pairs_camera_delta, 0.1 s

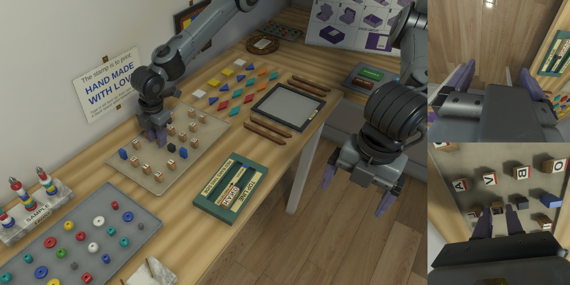R -173 -9 981, 0 70 71, 81 41 -41, 30. L 268 100 615, 0 70 71, -80 -43 43, 94. Base. Camera 725, -1 -70 -71

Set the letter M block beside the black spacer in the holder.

R: position x=+0 y=-1 z=+1 grip=-18 | L: position x=+0 y=+0 z=+0 | base forward=+0 left=+0 turn_left=+0.0
